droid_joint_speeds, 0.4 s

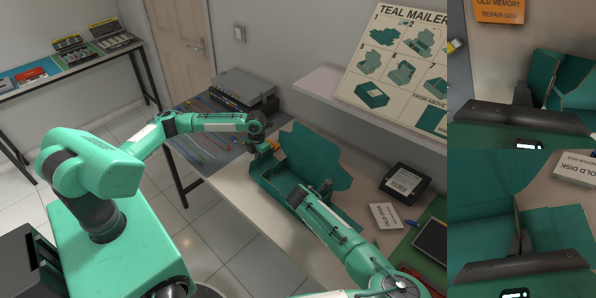R joints 93 33 -111 106 48 -64 88, 665 -117 21, 60 1 -80, 1 -100 -1, 3. L joints 73 37 -74 89 79 -92 51, 646 194 31, 0 -8 -100, 2 -100 8, 0. Torso joints 590. Base. Camera 116 -423 895, 37 62 -69, 80 -59 -10

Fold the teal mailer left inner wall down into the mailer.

[0.00, 0.00, 0.00, 0.00, 0.01, 0.00, 0.00, 1.00, -0.06, 0.06, 0.22, 0.01, 0.35, 0.25, -0.08, 1.00, -0.002, 0.000, 0.000, 0.000]
